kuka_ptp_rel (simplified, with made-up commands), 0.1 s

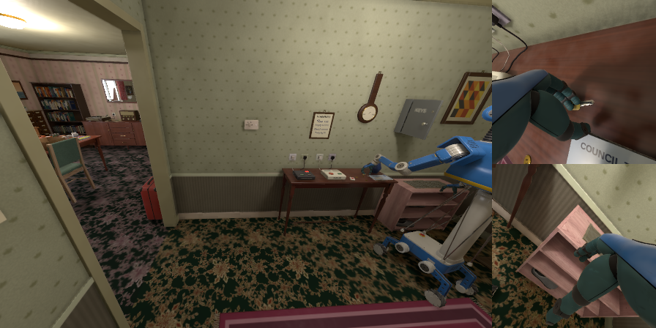R joints -57 12 -5 131 1 -37 11, 211 -302 -27, 0 -4 -100, 98 -19 0, 96, tips 15 -12 123, 21 106 124, 4 106 125. L joints 37 21 -24 65 10 -81 65, 661 227 22, -16 -13 -98, -72 -66 21, 37, tips 15 -21 125, 21 -72 125, 4 -73 125. Torso joints 674. Base. Camera -681 2005 838, 89 -22 -40, -22 -97 3

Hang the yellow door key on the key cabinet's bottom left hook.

R: PTP_REL {A1 -0.04, A2 0.01, A3 0.00, A4 0.01, A5 0.02, A6 0.05, A7 0.00}
L: PTP_REL {A1 -0.10, A2 0.11, A3 0.06, A4 0.19, A5 0.03, A6 -0.05, A7 -0.06}
L: GRIP(37.4)
